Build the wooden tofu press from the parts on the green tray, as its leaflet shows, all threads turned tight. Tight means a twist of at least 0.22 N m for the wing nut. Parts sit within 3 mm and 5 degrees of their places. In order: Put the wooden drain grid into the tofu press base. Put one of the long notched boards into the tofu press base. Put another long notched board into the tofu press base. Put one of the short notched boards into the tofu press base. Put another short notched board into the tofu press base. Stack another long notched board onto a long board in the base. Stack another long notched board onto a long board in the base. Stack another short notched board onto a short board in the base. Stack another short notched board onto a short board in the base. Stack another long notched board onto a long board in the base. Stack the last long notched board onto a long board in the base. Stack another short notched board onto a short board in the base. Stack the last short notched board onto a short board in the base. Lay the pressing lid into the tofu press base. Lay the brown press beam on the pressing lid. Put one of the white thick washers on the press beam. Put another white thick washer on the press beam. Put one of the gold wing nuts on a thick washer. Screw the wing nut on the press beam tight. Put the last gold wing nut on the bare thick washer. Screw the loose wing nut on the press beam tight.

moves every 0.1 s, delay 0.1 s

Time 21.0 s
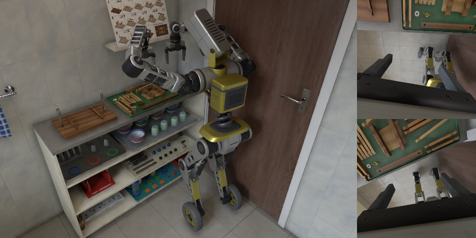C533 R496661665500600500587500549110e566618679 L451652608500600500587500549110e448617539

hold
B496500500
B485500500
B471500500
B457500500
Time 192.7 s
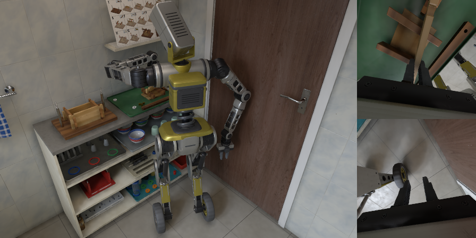C533 R581822613500600500597500526030e601699624 L457709672500600500584500446011e403658625

hold
hold
hold
L493496494
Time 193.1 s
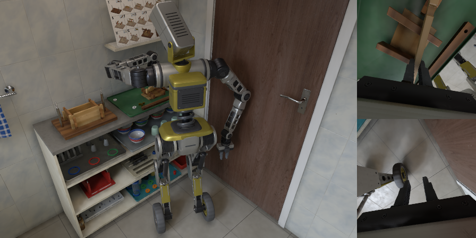C533 R581822612500600500597500526030e601699624 L458709673500600500584500446011e403658626

L485491487
L476485480
L469481476500501500500
L465478472
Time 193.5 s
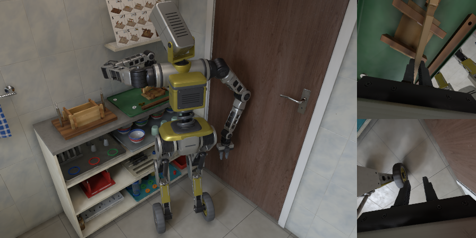C533 R581822612500600500597500526030e601699624 L452705668500600500584500446011e397657621

L462477469499502500500
L461477468
L461477467499502500500
L461477467
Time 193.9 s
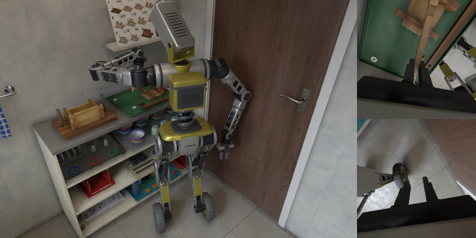C533 R581822612500600500597500526030e601699624 L436696655500600500583500444011e385653605

L461476468500501500500
L460476470500502500500
L459475472
L457475475499502501500
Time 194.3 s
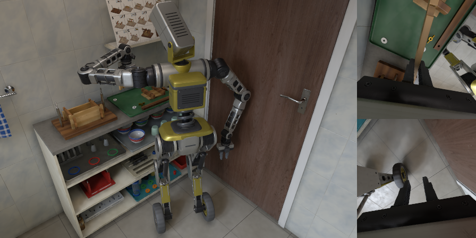C533 R581822612500600500597500526030e601699624 L421687642501600500582500442011e377648584

L456476477499502501500
L453480479500503500500
L451485480500504500500
L449493482500504500500
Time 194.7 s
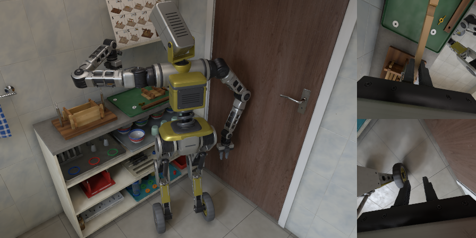C533 R581822612500600500597500526030e601699624 L402676631500600500580500440011e375644566

L449502483500505501500
L450512482500506501500
L452519480500506501500
L454524479500505500500
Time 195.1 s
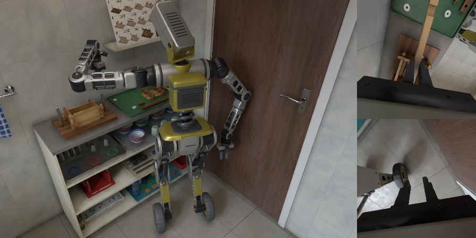C533 R581822612500600500597500526030e601699624 L378676622501600500574500433011e377643553

L456527479500505501500e505499480
L457526478500505501500e504501484
L457524478500505501500
L460522480500505500500
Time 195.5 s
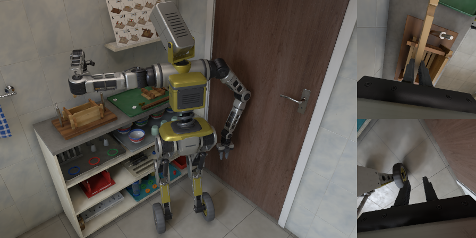C533 R581822612500600500597500526030e601699624 L359687612501600500569499428011e379642544

L466521483500505500500
L476518489
L487515494500501501500
L495509498
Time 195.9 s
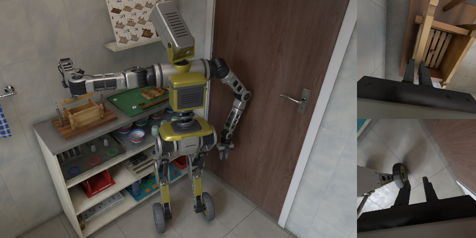C533 R581822612500600500597500526030e601699624 L345695605501600500564499424011e380642543

hold
hold
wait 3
L501499501
hold
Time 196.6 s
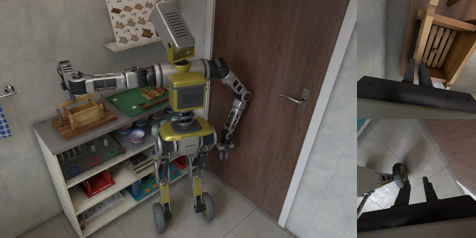C533 R581822612500600500597500526030e601699624 L343698604500600500564500423011e380642543

hold
hold
L499504499
L499508499
L500510499
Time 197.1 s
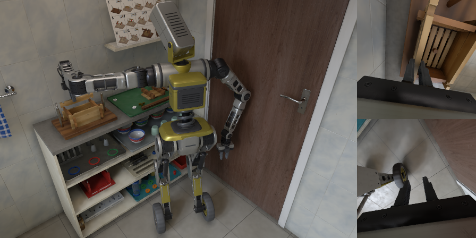C533 R581822612500600500597500526030e601699624 L343698604500600500564500423011e380642543

L500509499501500500500
L500508499
L500507500
L500506501
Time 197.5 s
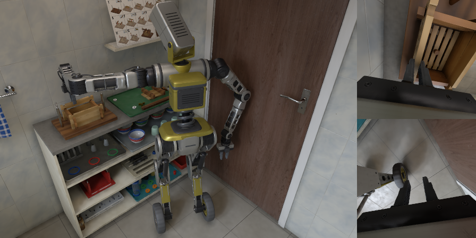C533 R581822612500600500597500526030e601699624 L343702604500600500564500423011e380642542

L500505500
L500504500
L500503500
hold
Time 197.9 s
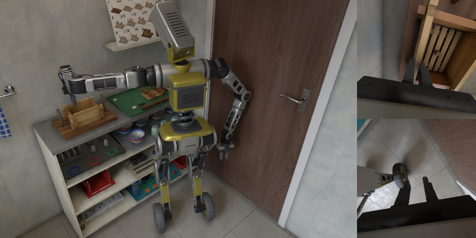C533 R581822612500600500597500526030e601699624 L343705604500600500564500423011e380642543

L500501500500500500500
hold
hold
L500501500500500500511
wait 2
